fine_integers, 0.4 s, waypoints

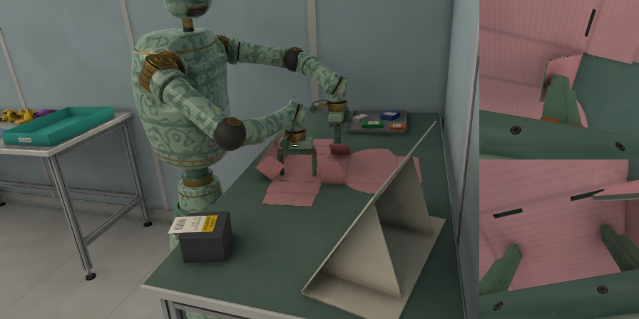R 436 -83 15, 0 0 -100, -100 -2 0, 100. L 551 84 64, 0 0 -100, -1 100 0, 0. Base. Camera 726 -1304 595, -35 86 -38, 94 33 -12
43585,-8306,1486,22439,-21973,36,9984,55061,8413,6377,166,-31399,-71,0,0,0,0

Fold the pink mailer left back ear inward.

43555,-8378,754,22401,-22037,123,9986,55190,5841,2674,164,-31406,-31,21,-8,-1,-1
